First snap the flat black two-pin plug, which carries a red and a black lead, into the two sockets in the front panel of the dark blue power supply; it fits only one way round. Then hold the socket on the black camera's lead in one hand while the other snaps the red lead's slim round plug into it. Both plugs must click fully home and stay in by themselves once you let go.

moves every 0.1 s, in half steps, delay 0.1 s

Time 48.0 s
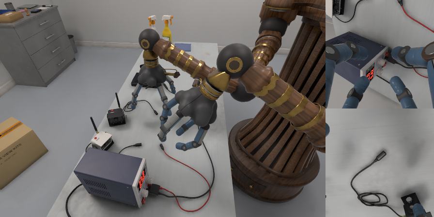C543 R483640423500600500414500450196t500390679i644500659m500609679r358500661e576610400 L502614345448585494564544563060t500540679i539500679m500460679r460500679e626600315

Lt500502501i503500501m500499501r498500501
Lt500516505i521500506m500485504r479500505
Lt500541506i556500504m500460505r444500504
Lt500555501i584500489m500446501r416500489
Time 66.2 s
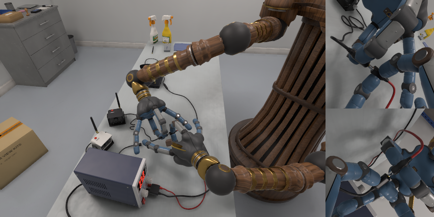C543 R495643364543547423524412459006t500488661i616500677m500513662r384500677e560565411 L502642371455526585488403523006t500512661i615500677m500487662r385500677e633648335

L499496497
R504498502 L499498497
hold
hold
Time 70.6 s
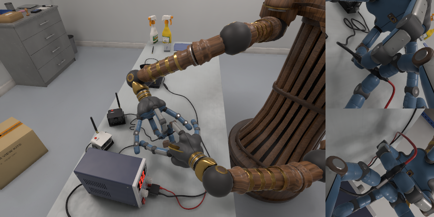C543 R495643364542547423524412459006t500488661i616500677m500513662r384500677e560565411 L500642370455526585488403523008t500513662i615500677m501486663r385500677e631646335

R502498501 Lt500502499m500499499
L506498496t500503499m500498499
L527488477t500509500i513500494m500491499r487500494
R502498501502500501500 L552478461498498499500t500509501i517500491m500491500r483500491
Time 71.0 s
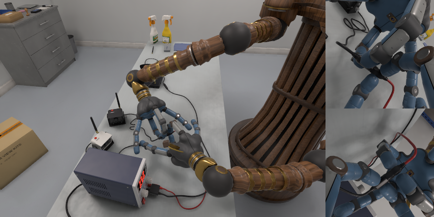C543 R495643364542547423524412460006t500488661i616500677m500513662r384500677e560565411 L502641368455526585488403523017t500518661i618500676m501482662r382500676e633647334

R504498502512500507500 L570472465497498497500t500506502i521500487m499493501r483500490e546520470
R503498503525500513500 L577468479496498494500i515500490r485500490
R501498503530502515500 L580466486493496491500t500501501i513500490r486500489
R501502503530502517500 L575464489490494487500i508500493r490500492
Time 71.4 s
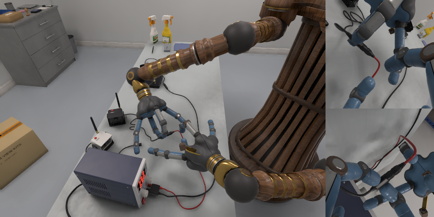C543 R495643364539559429530419449006t500488661i616500677m500513662r384500677e566562406 L516636362453530583484405525029t500524663i640500663m500475663r362500664e645653328

R500502504530502517500e535496474 L562460483486490483500
R500502504532500516500 L550456480481486479500i505500496r495500496
R500502504532500516500 L544456480480486476500i503500497
R501502503530502517500 L540456478480486476500i505500496
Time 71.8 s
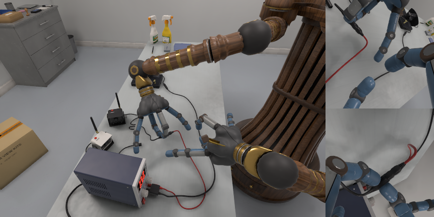C543 R494645366530578445538438432006t500488661i616500677m500513662r384500677e575561400 L529627358450546574468412534030t500524663i643500660m500475663r355500659e650651320

R501502503530502517500e537508475 L540454478478486475500i502500498
R501504503532502516500 L541454481478484475500r498500498
R500506504532502516500 L539454480478484475500e496434459
R501510503530500515500 L536460483482486477500e492434462
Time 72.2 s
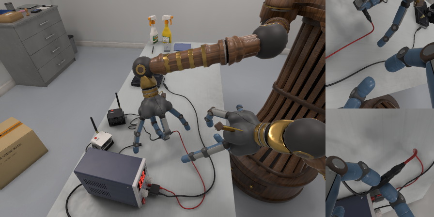C543 R493646367519592465543461419006t500488661i616500677m500513662r384500677e585563394 L538618352452566558448426541030t500524663i646500658m500475663r356500659e650638311

R500516500530500517500 L522474490488492486500
R503526499530500517500 L507492499r497500497
R503532499530502515500
R503536499529502514500
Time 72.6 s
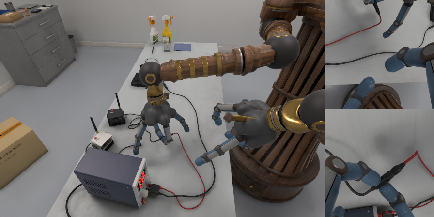C543 R493651367507599487546486412006t500488661i616500677m500513662r384500677e593572389 L542615349455574551439433543030t500524663i646500658m500475663r356500660e650633308

R503534499519500511500e515540491 L500498504
R502530501508500506500e503528497
R500524504503500503500e496518500
R501518503e493518501
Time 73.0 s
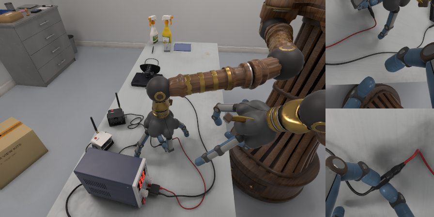C543 R493659367500600500546500411006t500488661i616500677m500513662r384500677e595578387 L542615349456574551439433543030t500524663i646500658m500475663r356500660e650633308

R502506501e490508502
Re490508502
R501498503m503482487
hold
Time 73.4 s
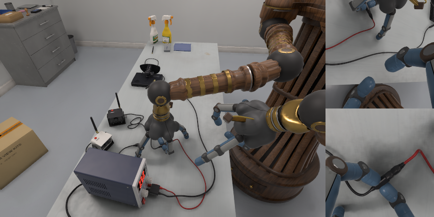C543 R493661367500600500546500411006t500488661i616500677m500513662r384500677e596579387 L542615349456574551439433543030t500524663i646500658m500475663r356500660e650633308

hold
hold
L500498504
R500500504 L498498506
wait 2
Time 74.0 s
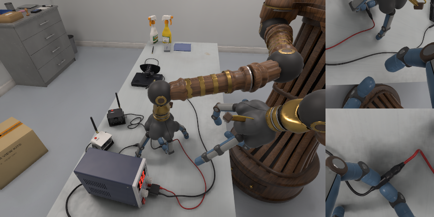C543 R493661367500600500546500411006t500488662i616500677m500513662r384500677e596579387 L542615350456574551439433544030t500524663i646500658m500475663r356500660e649633308

hold
Rt500506496m502491493
Rt500500499m500499500
Rt500499500m500501500
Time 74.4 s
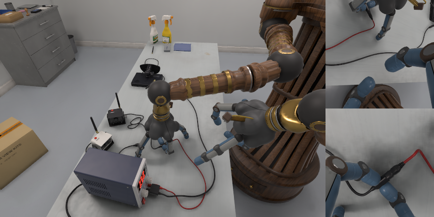C543 R493661367500600500546500411007t500487662i616500677m500514662r384500677e596579387 L542615350456574551440433543030t500524663i646500658m500475663r356500660e649633308

Rt500498500m500501500
Rt500498499m500502499
Rt500498499m500502499
Rt500494500i510500495m500506500r487500493
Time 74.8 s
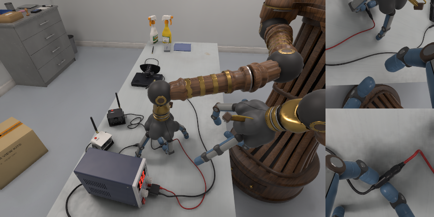C543 R493661367500600500546500411012t500484662i616500677m500516662r384500677e596579387 L542615350456574551440433543030t500524663i646500658m500475663r356500660e649633308

Ri514500493r485500492
Rt500496501i523500486r478500486
Ri519500487m500502501r482500487
R500478504i514500489
